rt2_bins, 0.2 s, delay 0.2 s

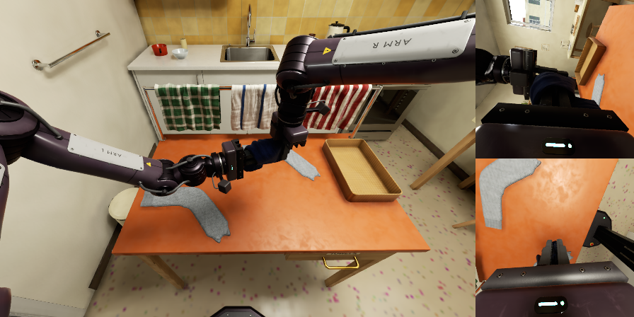R 537 -134 1108, 0 -1 -100, -95 -31 1, 8. L 519 -79 1129, 31 -95 -1, -7 -2 -100, 9. Base. Head 0 46. Camera 138 0 1505, 69 0 -72, 0 -100 0

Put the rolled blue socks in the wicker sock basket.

0 128 128 128 128 128 128 237 128 128 128 128 128 128 233 128 128 128 128 128
